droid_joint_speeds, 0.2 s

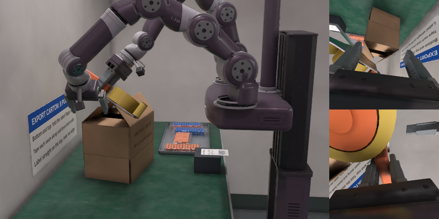R joints -25 16 18 110 -5 -10 53, 519 28 396, 64 31 -71, 19 82 53, 26. L joints 13 44 6 83 -135 -65 50, 525 149 349, 0 -66 -75, 100 -1 0, 94. Torso joints 830. Base. Camera 145 1429 658, 10 -97 -23, -99 -11 0

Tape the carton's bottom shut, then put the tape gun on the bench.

[0.30, -0.52, 0.05, 0.33, 0.08, -0.45, -0.44, 1.00, -0.13, -0.07, 0.02, 0.07, 0.08, 0.12, 0.12, 0.00, 0.000, 0.000, 0.000, 0.00]
